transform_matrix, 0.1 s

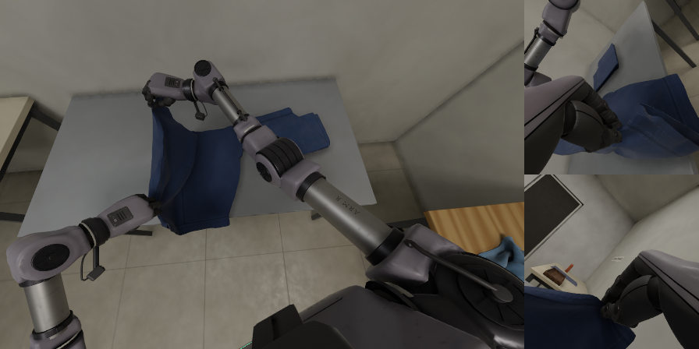R 753 124 273, 38 67 -64, 21 61 76, 0, tips 15 37 125, 21 49 125, 5 49 126, -11 47 121, -28 48 110. L 427 232 194, 35 -4 -94, -11 99 -8, 0, tips 14 -38 125, 21 -52 126, 5 -52 128, -11 -47 122, -28 -48 109. Base. Head -25 69. Camera 211 -24 726, 33 -15 -93, -42 -91 0
right matrix: -0.902 0.212 0.377 0.753 0.423 0.610 0.670 0.124 -0.087 0.764 -0.640 0.273; gripper: 0.000; thumb: 0.015 0.037 0.125; index: 0.021 0.049 0.125; middle: 0.005 0.049 0.126; ring: -0.011 0.047 0.121; little: -0.028 0.048 0.110
left matrix: -0.931 -0.108 0.349 0.427 -0.130 0.991 -0.041 0.232 -0.341 -0.084 -0.936 0.194; gripper: 0.000; thumb: 0.014 -0.038 0.125; index: 0.021 -0.052 0.126; middle: 0.005 -0.052 0.128; ring: -0.011 -0.047 0.122; little: -0.028 -0.048 0.109
base: 0.000 0.000 0.000
head: -0.436 1.199

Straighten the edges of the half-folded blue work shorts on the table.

right matrix: -0.891 0.222 0.396 0.754 0.446 0.587 0.676 0.134 -0.083 0.779 -0.622 0.276; thumb: 0.019 0.071 0.109; index: 0.019 0.031 0.117; middle: 0.005 0.038 0.120; ring: -0.010 0.047 0.121; little: -0.029 0.049 0.110
left matrix: -0.930 -0.115 0.349 0.429 -0.137 0.990 -0.038 0.240 -0.341 -0.084 -0.936 0.194; thumb: 0.019 -0.073 0.108; index: 0.020 -0.034 0.118; middle: 0.005 -0.038 0.120; little: -0.028 -0.049 0.109
head: -0.435 1.199
